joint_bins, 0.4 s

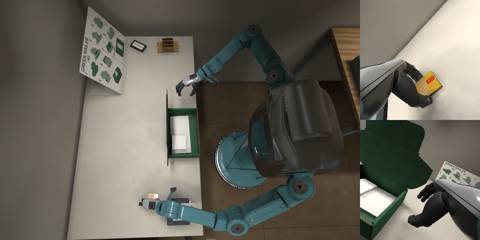R joints 47 76 -42 127 51 -45 60, 512 -269 127, 19 35 -92, 98 1 21, 52, tips 15 13 124, 21 80 125, 4 80 125. L joints 66 29 -43 59 43 -58 11, 704 291 15, 2 0 -100, -99 10 -2, 51, tips 15 -12 124, 21 -78 126, 4 -78 126. Torso joints 239. Base. Camera 590 247 1218, -4 -32 -95, -100 3 3

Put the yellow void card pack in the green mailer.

127 128 128 128 127 128 128 138 128 128 128 128 128 128 128 128 128 136 134 125 139 132 116 133 90 129 121 127 128 133 127 128 131 127 129 128 128 128
